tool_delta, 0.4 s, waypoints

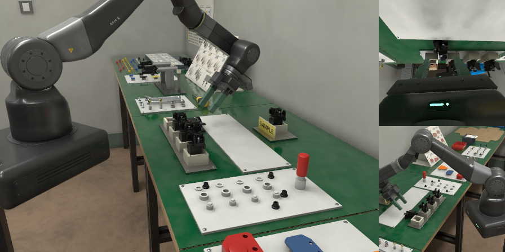R 59 328 1056, -59 76 -27, 42 1 -91, 62. Base. Camera 406, 0 35 94, 100 0 0

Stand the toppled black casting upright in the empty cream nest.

R520499524501500500500 B500500500
